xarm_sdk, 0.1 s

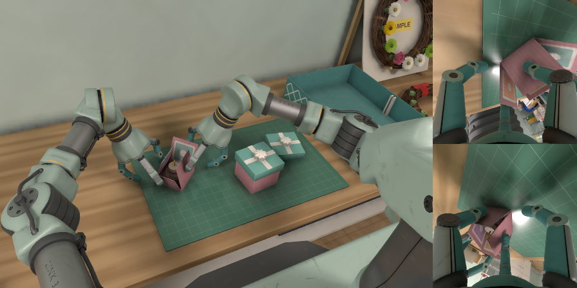R 607 -71 850, 14 40 -91, -97 -13 -21, 69, tips 0 -43 146, 36 21 146, -36 22 146. L 601 55 849, -14 -39 -91, 67 -72 21, 68, tips 0 43 146, 36 -21 146, -36 -21 146. Base. Camera -19 199 1540, 65 -34 -68, -41 -91 7
right.set_servo_cartesian([606.8, -71.5, 849.9, -167.0, 21.5, -77.3])
right.set_gripper_position(412)
right.move_thumb(0.0, -43.2, 145.9)
right.move_index(36.1, 20.9, 145.8)
right.move_middle(-36.0, 22.0, 146.0)
left.set_servo_cartesian([601.4, 54.6, 849.3, 167.3, 21.5, 38.2])
left.set_gripper_position(409)
left.move_thumb(0.0, 43.4, 146.0)
left.move_index(36.0, -20.8, 146.2)
left.move_middle(-35.7, -21.0, 146.3)
base.move(0.0, 0.0, 0.0)

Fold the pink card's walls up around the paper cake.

right.set_servo_cartesian([607.2, -71.8, 849.9, -167.2, 21.1, -81.5])
right.set_gripper_position(371)
right.move_thumb(0.0, -39.8, 145.9)
right.move_index(33.3, 19.5, 145.7)
right.move_middle(-33.1, 19.1, 146.0)
left.set_servo_cartesian([600.5, 55.0, 849.2, 167.3, 21.2, 34.1])
left.set_gripper_position(368)
left.move_thumb(0.0, 39.4, 146.0)
left.move_index(33.1, -19.3, 146.2)
left.move_middle(-32.8, -19.1, 146.2)
base.move(0.1, 0.0, 0.0)
